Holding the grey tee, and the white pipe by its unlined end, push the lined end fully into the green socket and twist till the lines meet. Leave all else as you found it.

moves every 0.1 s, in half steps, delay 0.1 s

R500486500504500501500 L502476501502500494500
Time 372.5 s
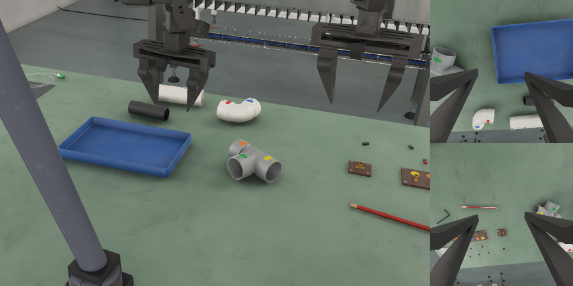C530 R556580420500600499408501540066 L486605465499600500408499540066

R495490504503502502500 L502478508499490494500
R488496511503504502500 L499480519495476497500
R478502519501506503500 L495482535492462497500
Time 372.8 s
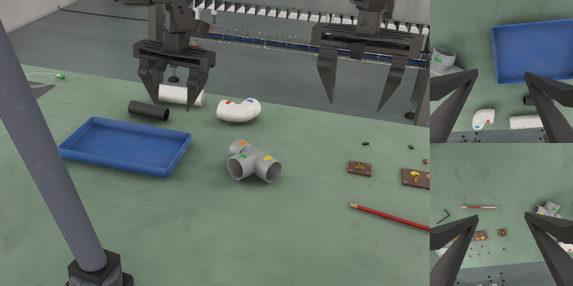C530 R556580420500600499408501540066 L486605465499600499408499538066

R468508529499508504500 L492484550489456498500
R462512535497510505500 L489488560489454498500
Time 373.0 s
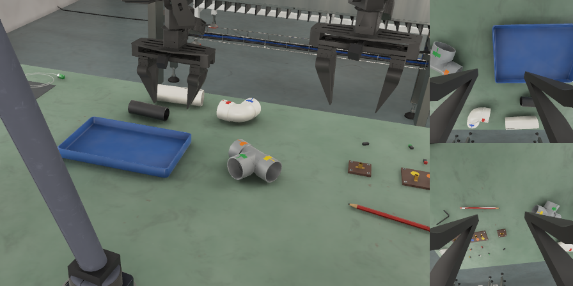C530 R554581421500600498409501542066 L485604468499600496404500528066

R458516537497512505500 L487488569488452497500
R457518539496512507500 L487486573488452497500
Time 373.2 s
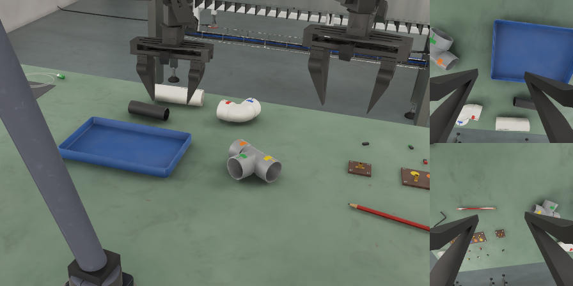C530 R551583424498600496411500545066 L484604473499600492401500512066

R455518537496512507500 L485486576488452497500
R454516539496512507500 L485486576489452495500
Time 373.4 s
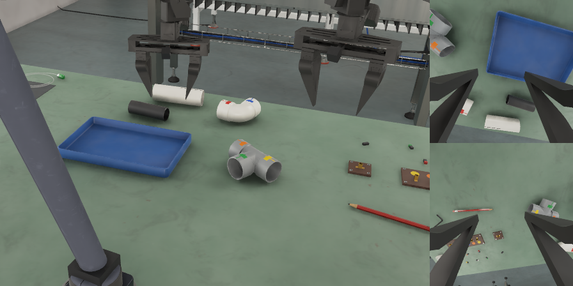C530 R548585427497600495412500548066 L482604479500599489400500499066

R454516539497514505500 L485486579490452493500
R454516539498514506500 L485486579488452492500
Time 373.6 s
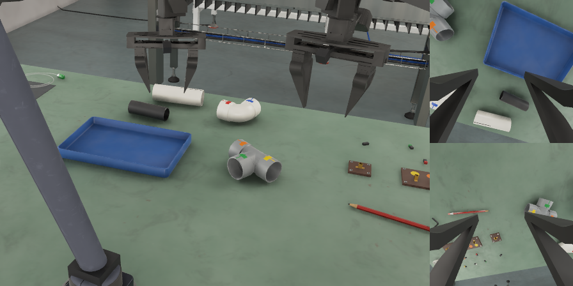C530 R545587430495600493414500552066 L481604485503599486401501486066

R454518539498514506500 L485486579488454492500
R454516539497512508500 L485486579490454490500
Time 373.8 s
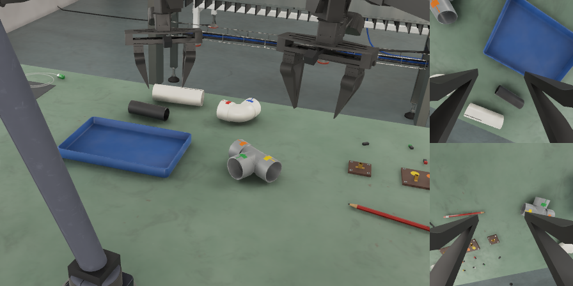C530 R542590433494600492417499555066 L480604490506598483404501473066

R454516539497512508500 L486486578490452490500
R454516539497512508500 L486484578492452490500
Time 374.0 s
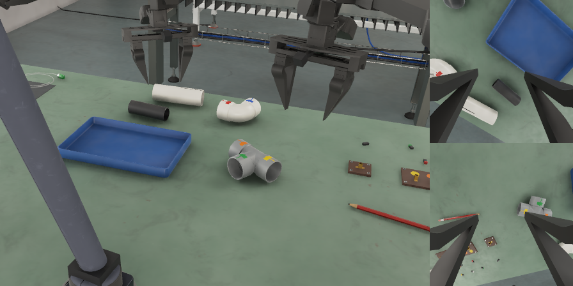C530 R539591435493599491418499557066 L479604495509598481407501464066

R454518539497514508500 L486484578492452490500
R454518539497514508500 L488486579493454488500
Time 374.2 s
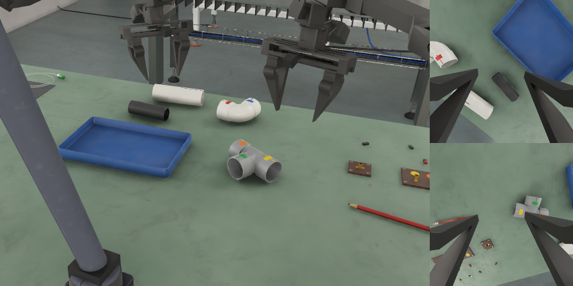C530 R535594439490599490421499561066 L477604502514597480414502449066

R457518539497514508500 L488486579492452487500
R457520539497512508500 L488488579493452486500
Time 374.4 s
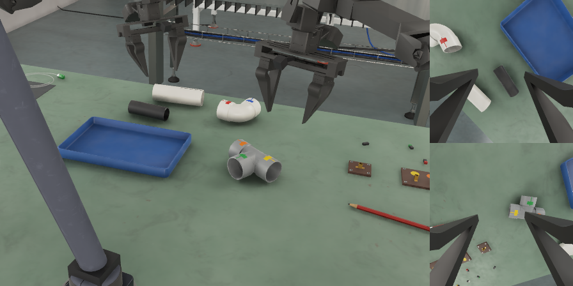C530 R532597442488599488423498564066 L476604508519596479421502439066

R458522537497512508500 L487492580496452485500
R458524534497512508500 L488496581497452483500
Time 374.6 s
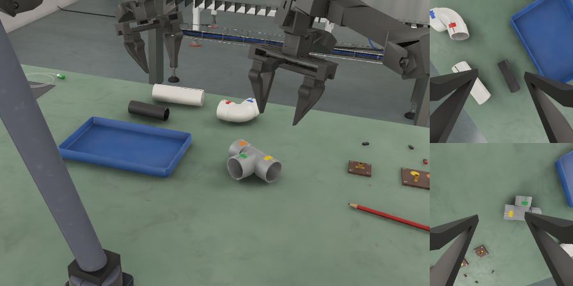C530 R529599444486598487426498567066 L475604514524595480430502429066

R458526534499512509500 L488502579498452484500
R460528534499514509500 L488512574496452485500
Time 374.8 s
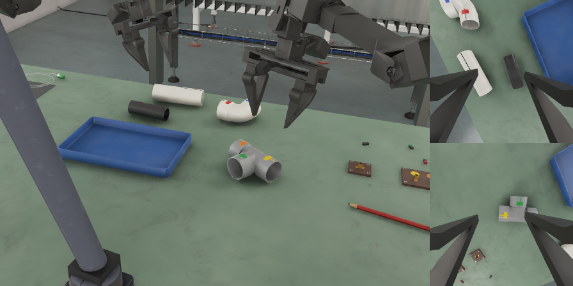C530 R527602446485598487428498569066 L474605518528594481437503422066

R463532533499514509500 L487524569495452487500
R467530531500512507500 L489518560495454487500
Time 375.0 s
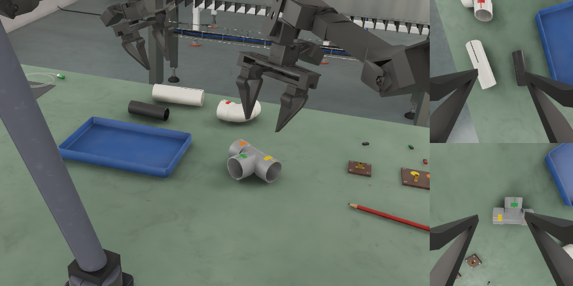C530 R524606449482597486431498573066 L473607525535593485451504413066

R473528525502510508500 L490496551500454483500
R477520520503510507500 L493480539504456483500
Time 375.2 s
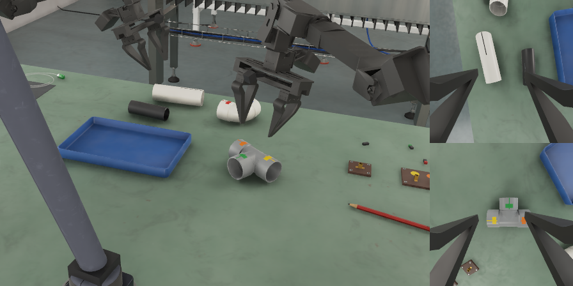C530 R522609451480597485433498575066 L472610529539591488463503407066

R482512517503508507500 L497470529507460483500
R488502514 L500448522508472484500
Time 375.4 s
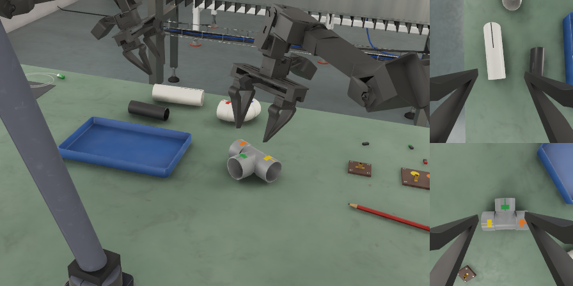C530 R521612452479597486435497576066 L472615531540591490471502404066

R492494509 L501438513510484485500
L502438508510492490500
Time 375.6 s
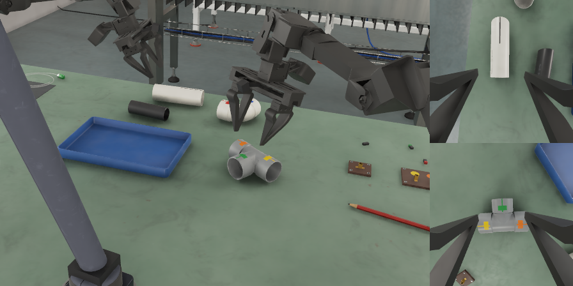C530 R521613452478596485436497577066 L471615532544590493479503402066

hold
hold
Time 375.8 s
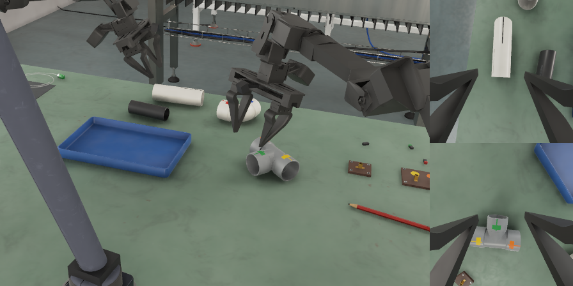C530 R521613452478596485436497577066 L471615532544590494480503402066

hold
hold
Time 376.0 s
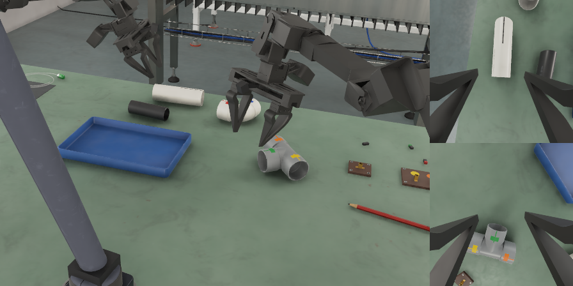C530 R521613452478596486436497577066 L471615532544590494480503402066

R512464511507514504500
R532448517508528506500
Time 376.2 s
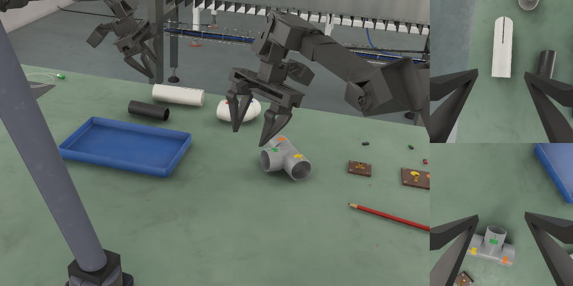C530 R521613453478596486436497577066 L471615532544590494480503402066

R561442527510540507500
R581432533512544508500
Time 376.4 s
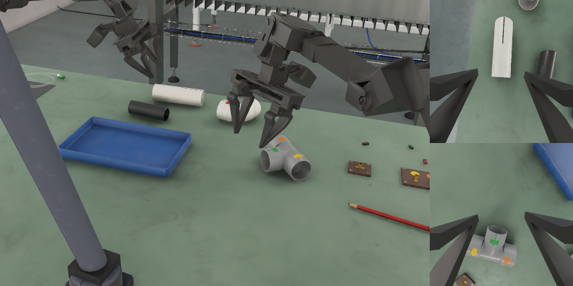C530 R523615453477596486442498581066 L471615532544590494480503402066

R575438532512540508500
R554450524510534507500
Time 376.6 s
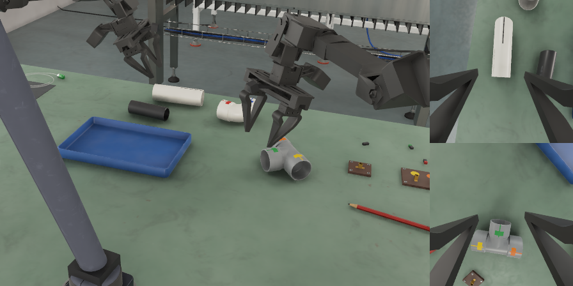C530 R531613456474596490454497589066 L471615532544590494480503402066

R529456515511522505500
hold
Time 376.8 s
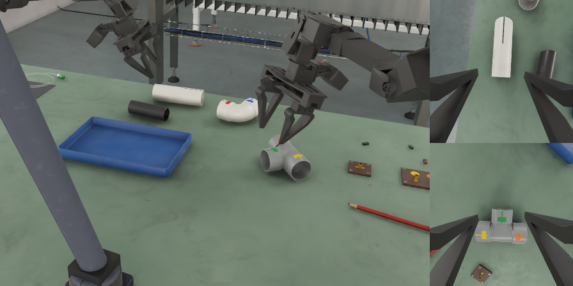C530 R534614457473596492461497592066 L471615532544590494480503402066

hold
hold
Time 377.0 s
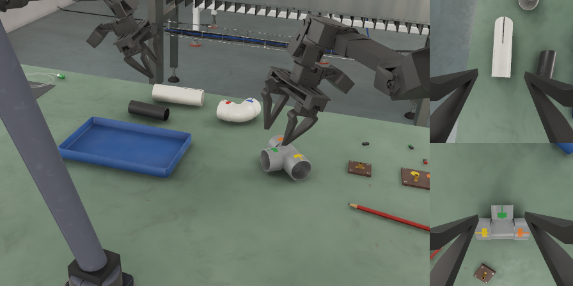C530 R534614457473596493463497593066 L471615532544590494480503402066

hold
R504482505506504502500 L509480501506500494500
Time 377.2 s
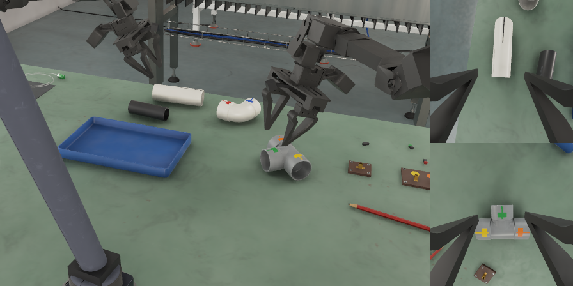C530 R534614457473596493463497593066 L471615532544590494480503402066

R505518503503506499500 L517518497503502495500
R503542502503508499500 L524542492
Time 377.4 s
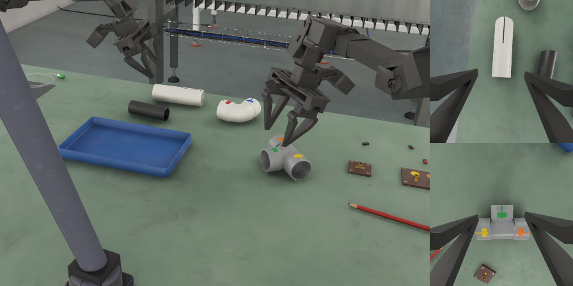C530 R535617457473596493464497593066 L472616533545589495480504402066

R497556501501508498500 L531556490
R494554498 L532552492502502497500
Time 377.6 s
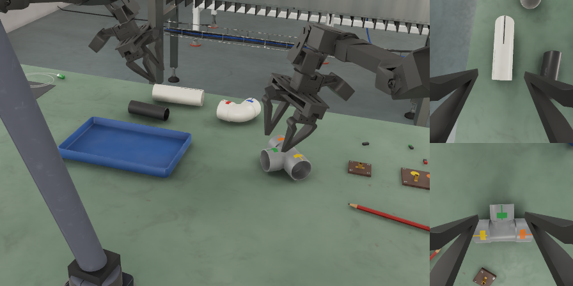C530 R535621458474596494466497594066 L474622532545589495480504402066

R492544497501506498500 L530536499
R489528498 L524520500
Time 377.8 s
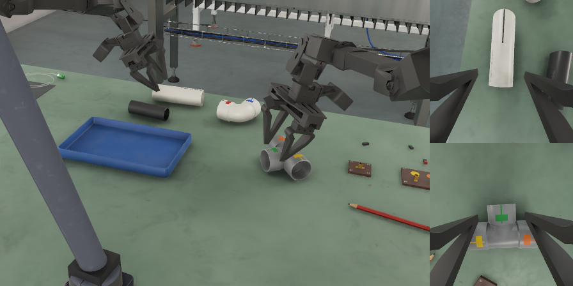C530 R534625457474596494467497594066 L476625531545589495480505402066

R491514499 L518508502
R493506500502500501500
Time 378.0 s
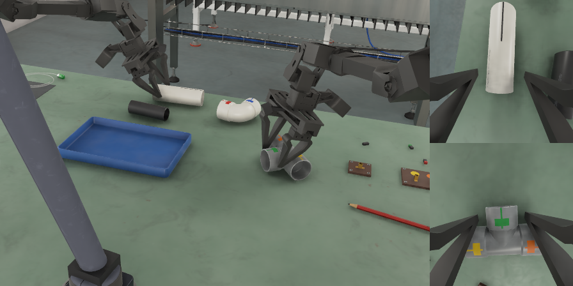C530 R534627457474596494468497595066 L476628531545589494479504402066

L513486506
hold
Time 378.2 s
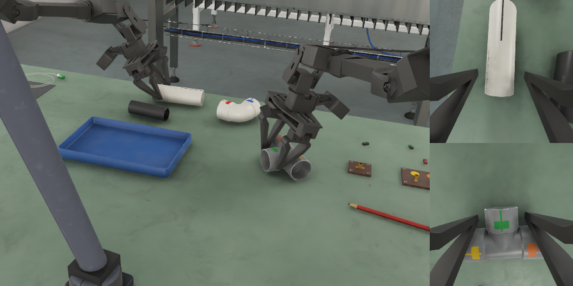C530 R534627457474596494468497595066 L477628531545589494479504402066

hold
R497494501
hold
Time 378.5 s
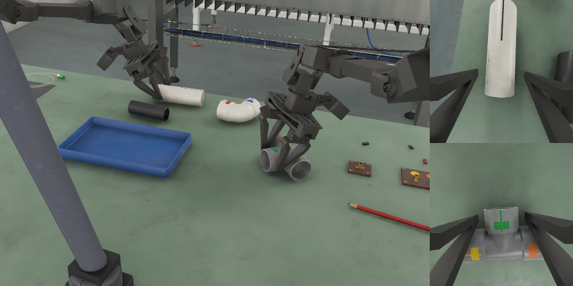C530 R534627457474596494468497595066 L477628531545589494479504402066

hold
R496496499 L511482505
R494496498502498501460 L513484506503500495460
R494496498502498501460 L513486506503500495460
R493494500502498501460 L513484506503500495460
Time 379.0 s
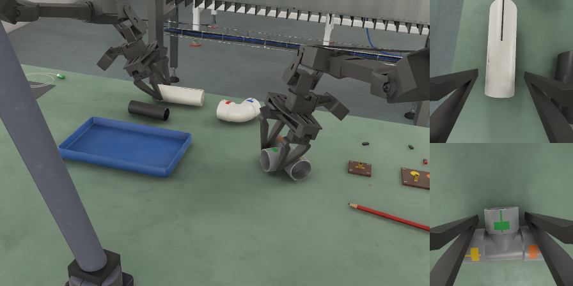C530 R533628457474596494467497595056 L477629531545589494479504402066

R494494501502500501460 L511482505
R496494502502500501460
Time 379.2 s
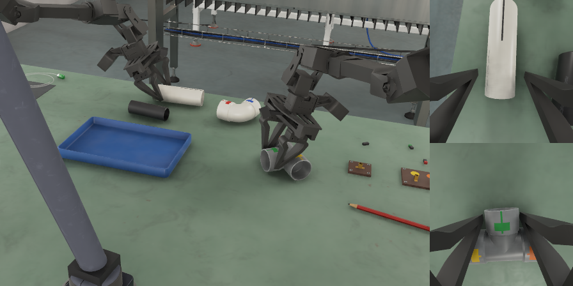C530 R533628457474596494467497594044 L477629531545589494479504402063

R496494502502500501490 L511480505505500496460
R496494502502500501490 L509480504505500496460
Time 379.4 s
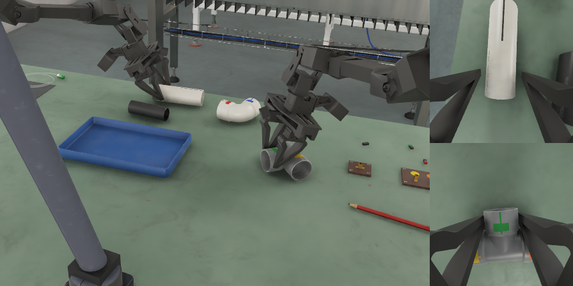C530 R533628457474596494467497594044 L477629531545589494479504402045

R496494502502500501490 L509480504505500496460
L509480504505500496490
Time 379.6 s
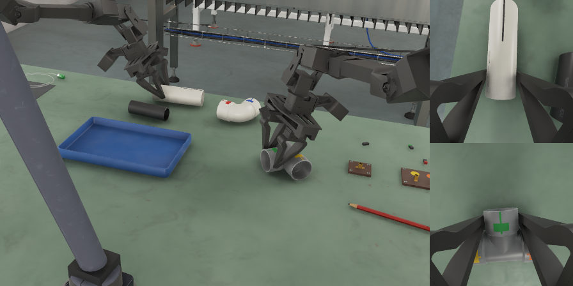C530 R533628457474596494467497594044 L477629531545589494479504402039

L508482503505500496490
L508482503502500497490
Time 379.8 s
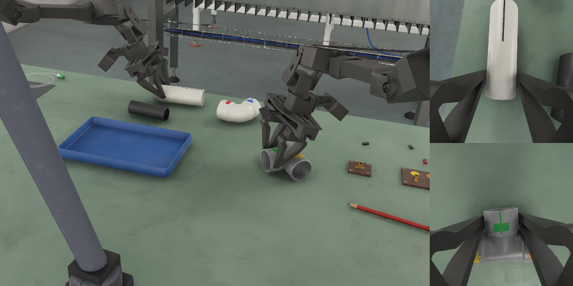C530 R533628457474596494467497594044 L478629531545589495479504402039

L506482502502500497500
hold
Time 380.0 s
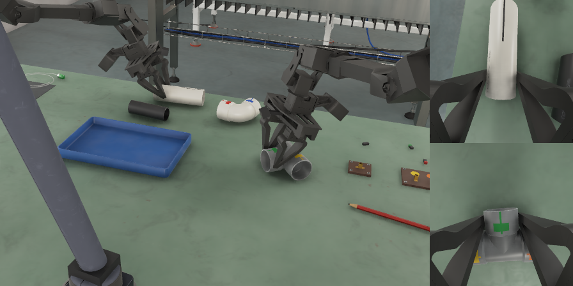C530 R533628457474596494467497594044 L478629531545589495480505402039

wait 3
R494446508508500503500 L508436503506500494500
R495404514512500503500 L509396504507500493500
R497392508512506503500 L508382498499502494500
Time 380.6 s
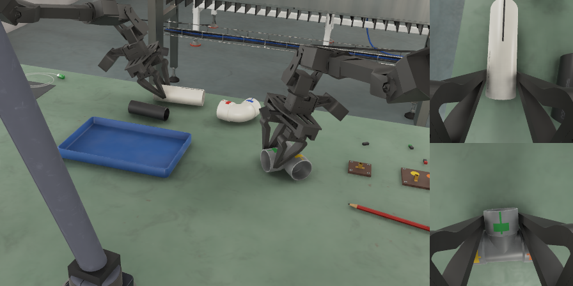C530 R533626457474596493467498595044 L477628531544589493480502402039

R498392503511512502500 L510374490495504497500
R497396498512518503500 L507360464493506496500
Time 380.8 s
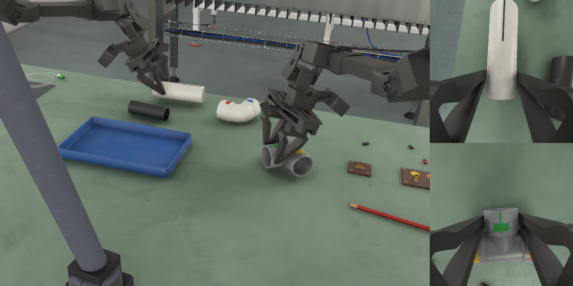C530 R533623456474596494470498595044 L478623530544589490479500402039

R495404489512520503500 L507356437493506493500
R493412478512522503500 L512362407494506491500
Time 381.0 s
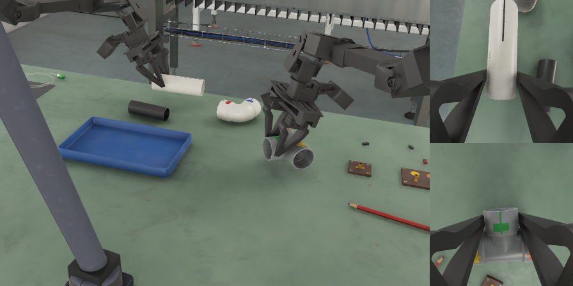C530 R534619456474596495475498597044 L477619526542589485478495403039

R491418470511524505500 L516376380493508493500
R491426463511524505500 L514408365489508495500
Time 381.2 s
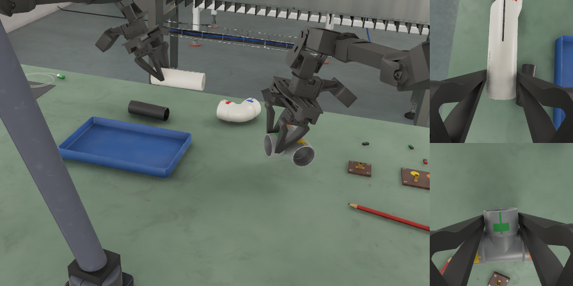C530 R533616453474597498483498599044 L478611516542589480475490404039

R489434459511524505500 L513432359486508495500
R489440456511524505500 L512442358486508495500
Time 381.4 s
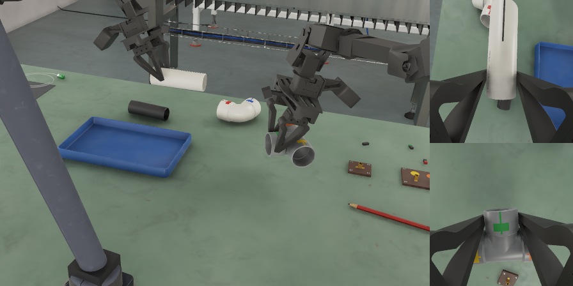C530 R533615449474596500490498599044 L478611505540588474474484405039

R488446453511524505500 L510446360485508497500
R490450454509524504500 L510448360485508497500
